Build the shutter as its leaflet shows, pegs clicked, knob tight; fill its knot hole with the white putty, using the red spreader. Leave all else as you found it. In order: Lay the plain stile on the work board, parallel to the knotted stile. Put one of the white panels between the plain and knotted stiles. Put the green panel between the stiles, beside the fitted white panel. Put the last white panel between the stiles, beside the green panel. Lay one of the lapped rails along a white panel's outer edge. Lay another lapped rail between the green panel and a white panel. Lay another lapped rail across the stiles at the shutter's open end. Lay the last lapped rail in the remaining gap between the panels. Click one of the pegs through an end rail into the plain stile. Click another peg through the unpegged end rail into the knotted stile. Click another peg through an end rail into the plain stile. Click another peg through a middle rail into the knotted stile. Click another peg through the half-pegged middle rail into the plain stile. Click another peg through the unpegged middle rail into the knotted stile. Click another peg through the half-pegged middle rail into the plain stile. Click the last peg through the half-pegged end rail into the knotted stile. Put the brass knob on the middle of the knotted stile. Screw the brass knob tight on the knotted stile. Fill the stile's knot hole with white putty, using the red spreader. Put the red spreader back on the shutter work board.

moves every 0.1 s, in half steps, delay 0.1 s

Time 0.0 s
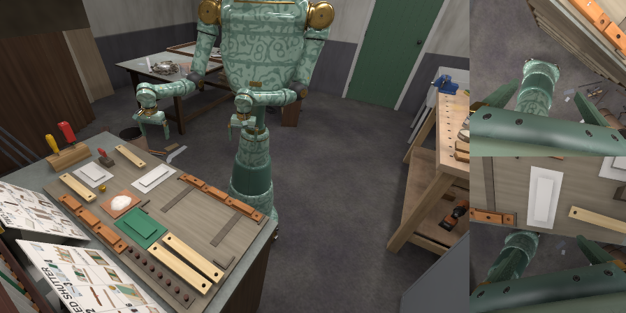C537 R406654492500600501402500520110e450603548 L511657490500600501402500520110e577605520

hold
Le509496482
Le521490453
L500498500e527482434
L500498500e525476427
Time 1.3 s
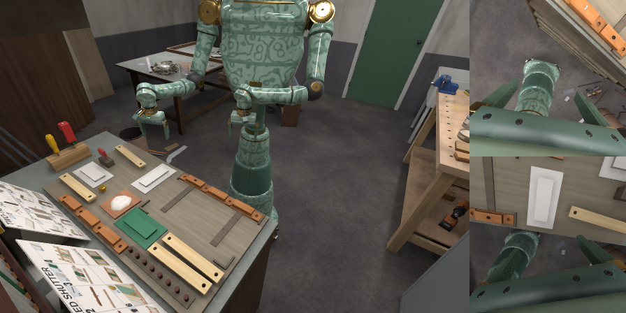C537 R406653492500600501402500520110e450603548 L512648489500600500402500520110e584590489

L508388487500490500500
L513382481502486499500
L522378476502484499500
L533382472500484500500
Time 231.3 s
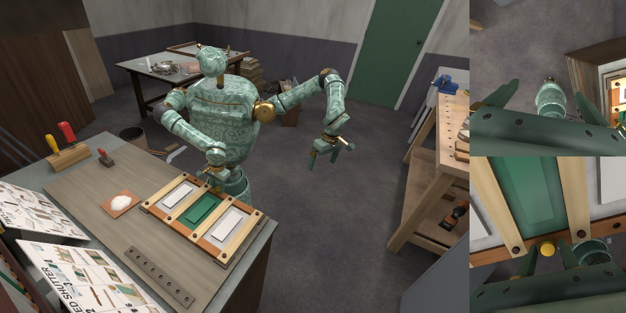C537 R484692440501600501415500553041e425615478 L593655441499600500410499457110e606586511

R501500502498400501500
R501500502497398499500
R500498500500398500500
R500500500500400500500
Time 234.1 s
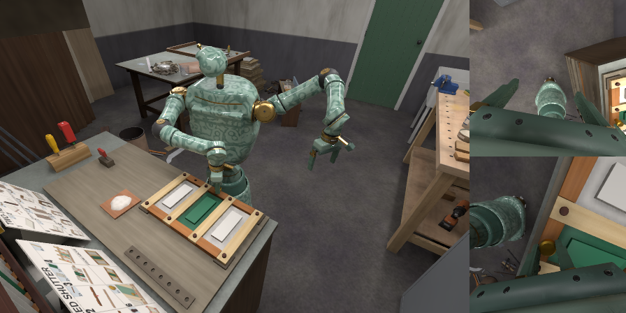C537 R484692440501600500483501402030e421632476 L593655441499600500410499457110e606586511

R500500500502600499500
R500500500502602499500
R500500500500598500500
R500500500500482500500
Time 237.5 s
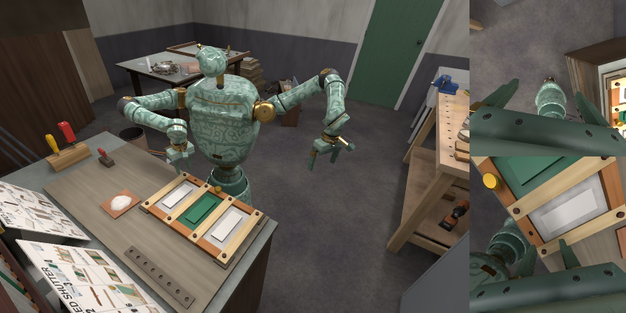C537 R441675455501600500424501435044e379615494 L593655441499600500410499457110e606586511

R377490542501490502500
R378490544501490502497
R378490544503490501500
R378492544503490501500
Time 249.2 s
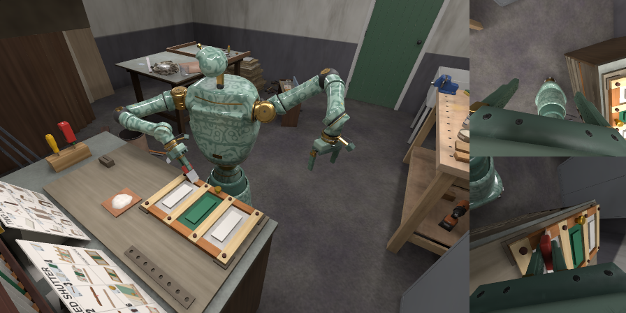C537 R447684466554576463563434458015e356642525 L594655441499600500410499457110e606586511

R477506514
R477506514
R479498513
R487492511
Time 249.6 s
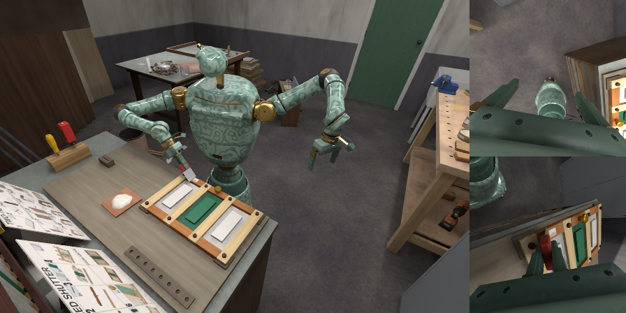C537 R443684468554576463563435458015e354641529 L593655441499600500410499457110e606586511

R504486499
R521486487
R535492478
R542498474
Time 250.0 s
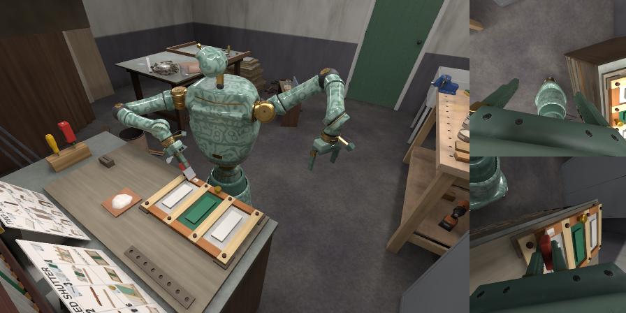C537 R446682466552577464564437457015e356639524 L593655441499600500410499457110e606586511

R538502475
R529504480
R514512491
R501518502
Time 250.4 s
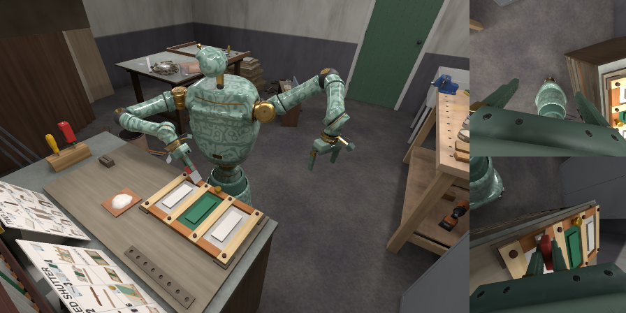C537 R452683462552577464564437457015e360641516 L593655441499600500410499457110e606586511

R488512508
R481508512
R478508516
R478508516
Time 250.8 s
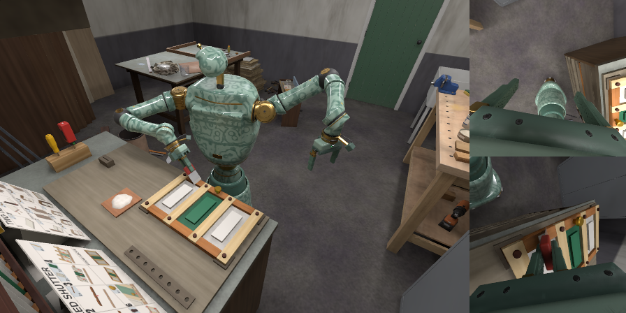C537 R450684464554576463563435458015e357642521 L594655441499600500410499457110e606586511

R478508516
R478506516
R476506516
R476506516
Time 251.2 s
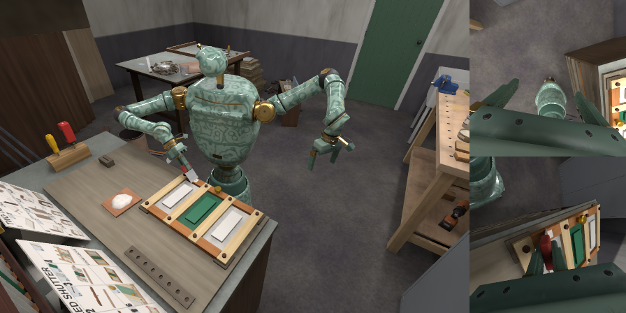C537 R446684466554576463563435458015e356642525 L593655441499600500410499457110e606586511

R478504516
R478500516
R476488516
R476476516
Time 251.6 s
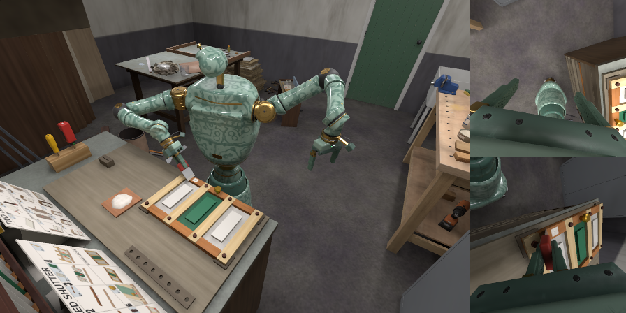C537 R440684470553577464564436457015e353640532 L593655441499600500410499457110e606586511

R483474512
R489482510
R493490504
R498496501
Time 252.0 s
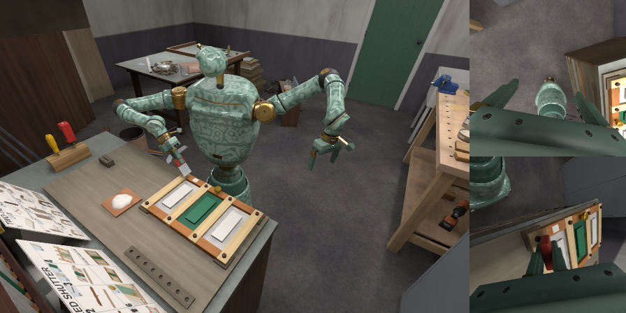C537 R437680472552577464564436457015e351637536 L593655441499600500410499457110e606586511

hold
hold
R494488502500502500500
R482476504500504500500
R451470510504512505500
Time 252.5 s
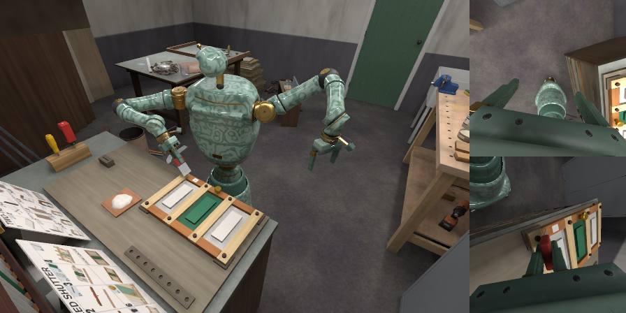C537 R437679472552577464564436457015e351637536 L593655441499600500410499457110e606586511

R419470516507524508500
R393478520513540513500
R377486523518554517500
R369492523520560517500
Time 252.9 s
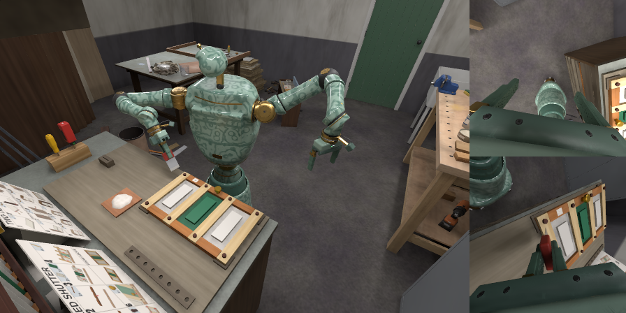C537 R421673475541582459558443442015e349631550 L593655441499600500410499457110e606586511

R369496525522560516500
R368496528525562513500
R369498530526562510500
R371498529527560506500
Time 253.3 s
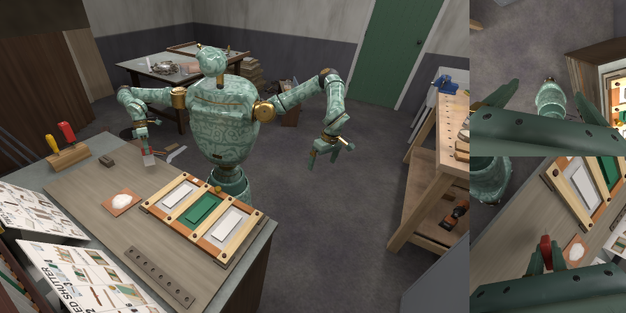C537 R389671482510593464525462411015e350629566 L593655441499600500410499457110e606586511

R371498531528560503500
R374498532528562502500
R374498532528562497500
R376500532527560493500
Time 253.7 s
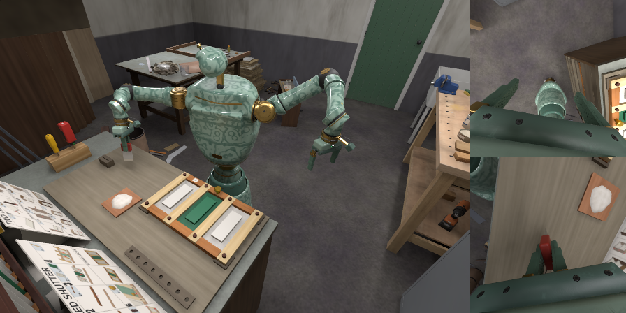C537 R364671488498598480488480403015e350628569 L593655441499600500410499457110e606586511

R380502531525556494500
R390506529518544496500
R409512523510528497500
R438518516506514498500
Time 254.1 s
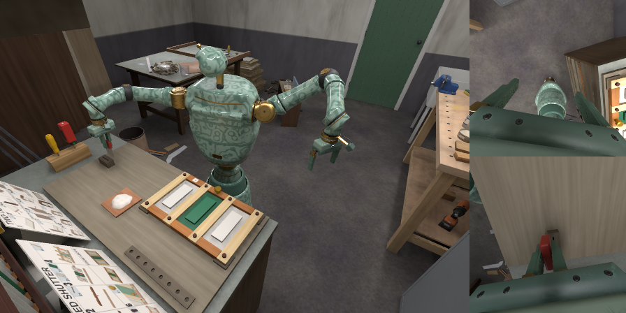C537 R339672495499600498450498414015e350629567 L593655441499600500410499457110e606586511

R468522506
R490514501
R498504501
hold
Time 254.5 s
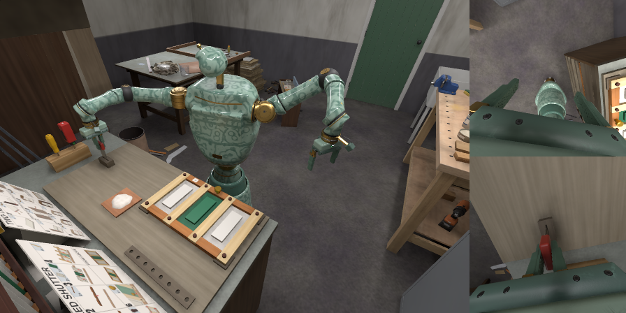C537 R330675497500600500445500417015e350629566 L593655441499600500410499457110e606586511

hold
hold
R500502500
R500506500499500498500
R500508500499500496500
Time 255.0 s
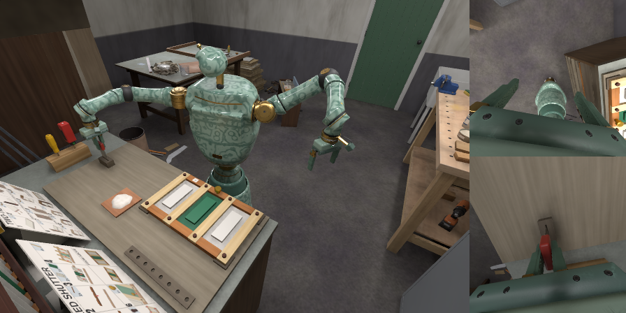C537 R330676497500600500444500417015e350629566 L593655441499600500410499457110e606586511

R500508500
R500508500499502498500
R499508503
R499508503
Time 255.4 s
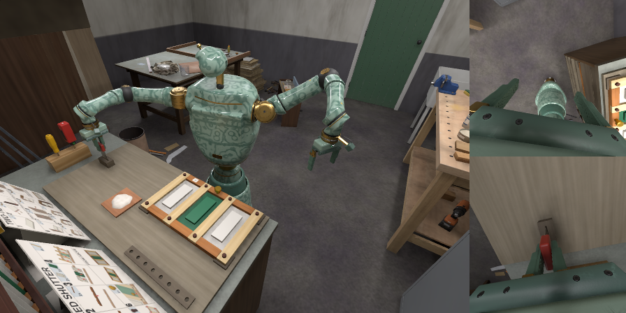C537 R330678497502600500444501417015e350630566 L593655441499600500410499457110e606586511

R500508500
R502508499
R500508500
R501504502
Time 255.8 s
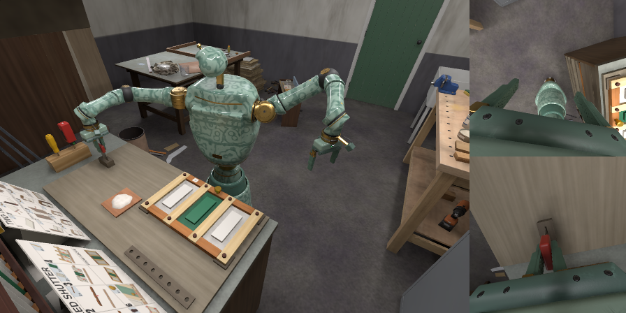C537 R330680497502600500444501417015e350630566 L593655441499600500410499457110e606586511

hold
hold
hold
R500504500
R500512500
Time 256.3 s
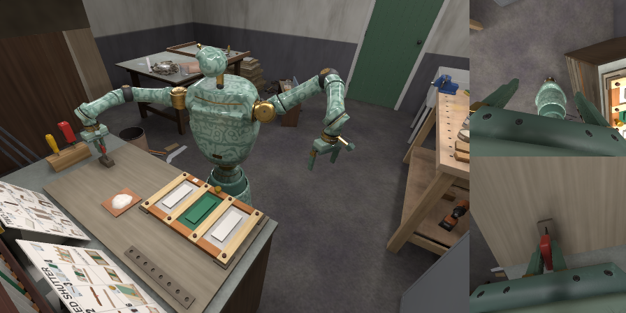C537 R330680497502600500444501417015e350630566 L593655441499600500410499457110e606586511

R500518500
R500522500
R501520502
R500514500
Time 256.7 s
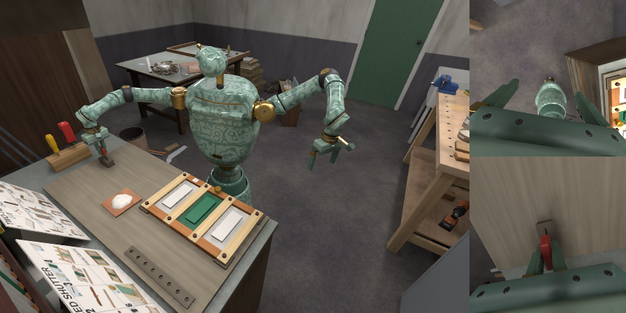C537 R330684497502600500444501417015e350631566 L593655441499600500410499457110e606586511

R500506500
hold
hold
R500502500499500498525
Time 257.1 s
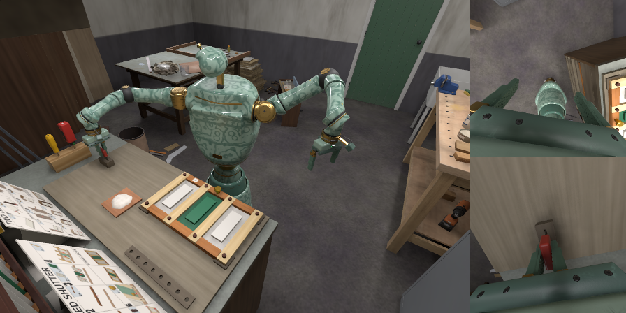C537 R330686497502600500444501417015e350631566 L593655441499600500410499457110e606586511

hold
hold
hold
R501492502
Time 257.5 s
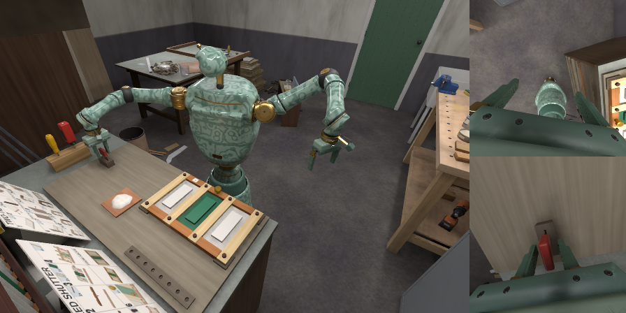C537 R330687497503600500444501417040e350631566 L593655441499600500410499457110e606586511

R501482502
R500464500
R500444500
R504428507500500500540
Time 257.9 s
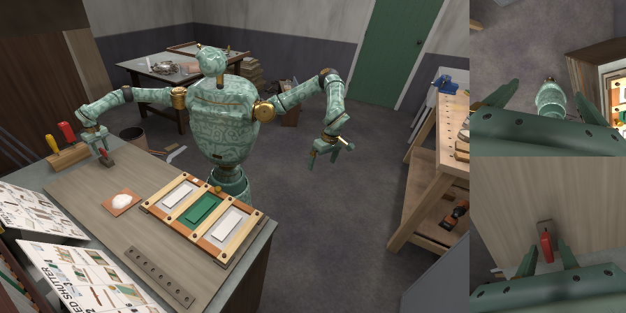C537 R330681497503600499444501417040e350630566 L593655441499600500410499457110e606586511

R512418517
R521426531500500500540
R529440543502498499531
R528462541
